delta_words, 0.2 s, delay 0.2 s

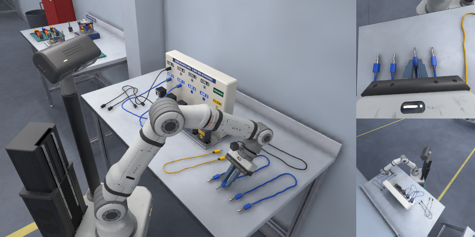R 184 786 681, -51 80 -32, -53 0 85, 13. Base. Camera 811, 0 58 81, 100 0 0

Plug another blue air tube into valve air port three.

R right 7 up 83 near 3 ccw 16 close 12 B500500500
